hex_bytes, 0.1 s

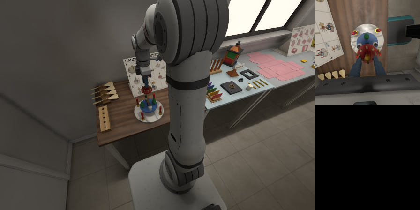R -70 452 531, 1 100 -2, 34 -2 -94, 32. Base. Camera 728, 0 78 63, 100 0 0

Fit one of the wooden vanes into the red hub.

70A77E7FF7FC7C17E2B4F800800800
